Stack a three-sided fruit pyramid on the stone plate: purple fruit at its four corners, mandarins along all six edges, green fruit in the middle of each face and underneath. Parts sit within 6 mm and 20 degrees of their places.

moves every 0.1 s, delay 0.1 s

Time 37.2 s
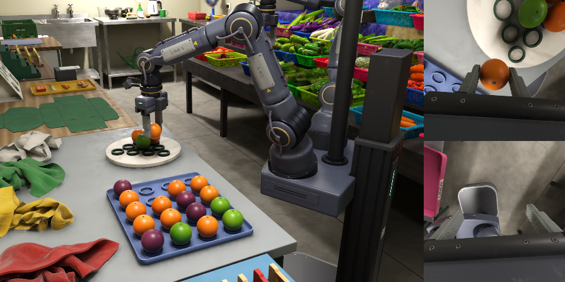C522 R553568681500600500558500581110e626527657 L452619567500600500550500587048e520531542

L501506552500504500500
L501517542501504500500
L500524527501503500500
L501523513
L501516504
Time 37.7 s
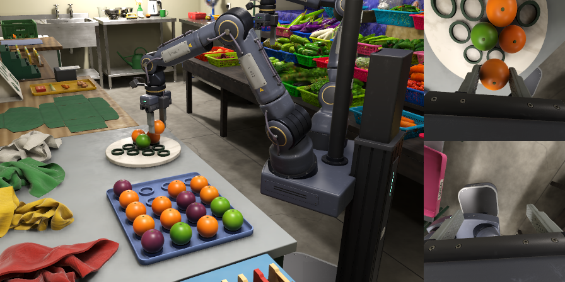C522 R553568681500600500558500581110e626527657 L452627587500600500554500584048e514534553

L501507500
hold
hold
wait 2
L500506499
L500513499
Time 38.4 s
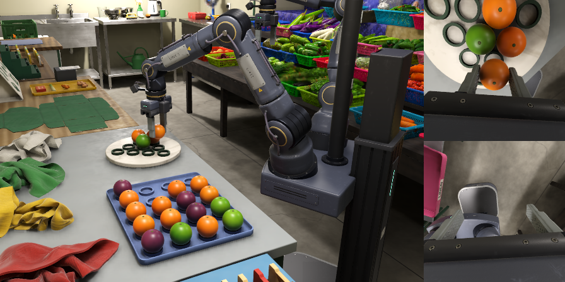C522 R553568681500600500558500581110e626527657 L452630587500600500554500584048e513535554

L501518499
L501518499
L501513499500501501500
L501507500500501501516
L501502500500500500500
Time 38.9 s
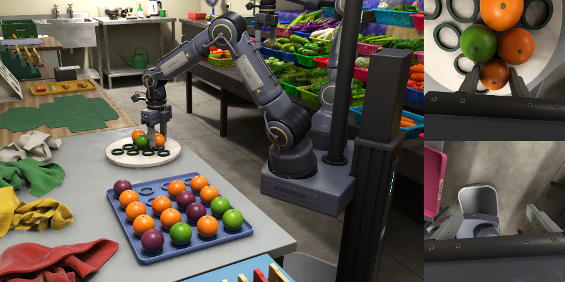C522 R553568681500600500558500581110e626527657 L452638586500600500555500583048e511537556

hold
hold
hold
hold
hold
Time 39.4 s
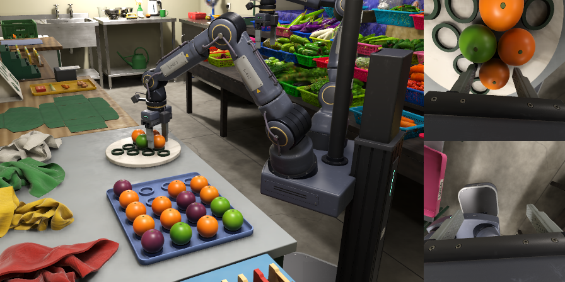C522 R553568681500600500558500581110e626527657 L452639587500600500555500584064e510537556

hold
L501498499
L501495499
L501490499
L501483499
L502471496500499500500
L503462491500498500500
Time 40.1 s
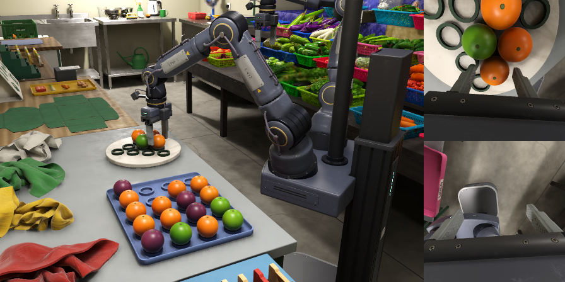C522 R553568681500600500558500581110e626527657 L452633586500600500555500584064e513535554

L506456482500497500500
L509458474500496500500
L511466463500496500500
L513478455500496500500
L515491450500496500500
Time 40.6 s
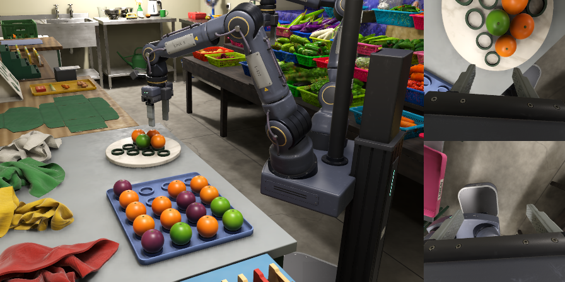C522 R553568681500600500558500581110e626527657 L456613573500600500550500587064e525529540

L515500448500496500500
L515507449499496500500
L515512450499496499500
L515515451500496499500
L515516450500496500500
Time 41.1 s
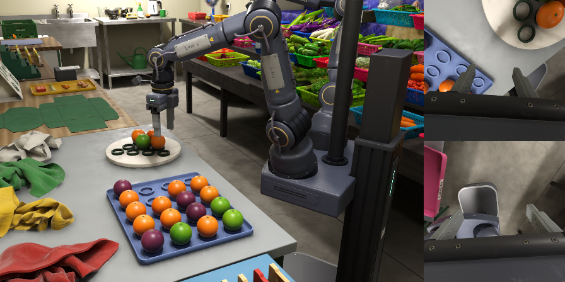C522 R553568681500600500558500581110e625527657 L463616546500600500543500590064e535527528

L514516452500496501500
L514516452500495500500
L514517451499495500500
L514516453499496500500
L513514459500497500500
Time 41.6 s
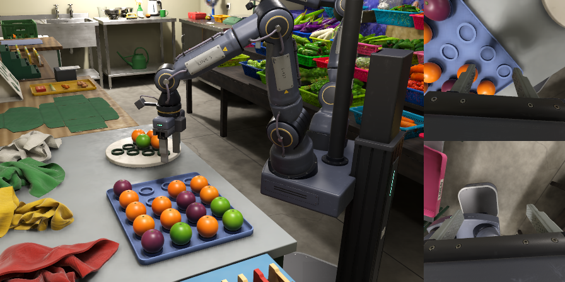C522 R553568681500600500558500581110e625527657 L471625520500600500535500594064e538527525

L511512465500497500500
L508508475
L505504485499499500500
L503501493
hold
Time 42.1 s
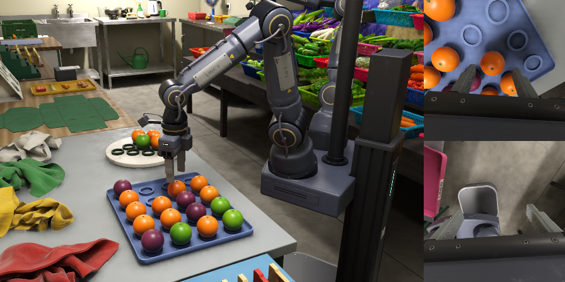C522 R553568681500600500558500581110e625527657 L475630505500600500532500595064e537528525

hold
hold
L501509500
L501518500
L501524500
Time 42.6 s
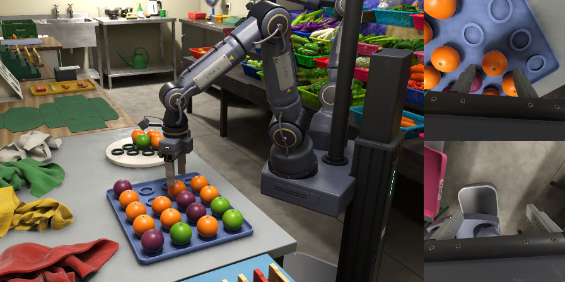C522 R553568681500600500558500581110e625527657 L475634505500600500532500595064e534528526

L501524500500500500495
L501517499
L501509499
L501503500500500501495
L501501500500500501495
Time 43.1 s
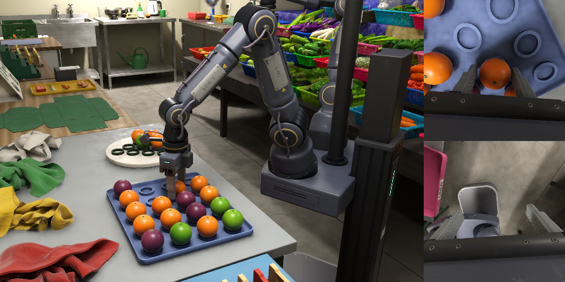C522 R553568681500600500558500581110e625527657 L475642505500600500532500595057e527530528

L501499500500500500495
L501499500500500500495
L501499500500500500495
hold
L501499500500500500495
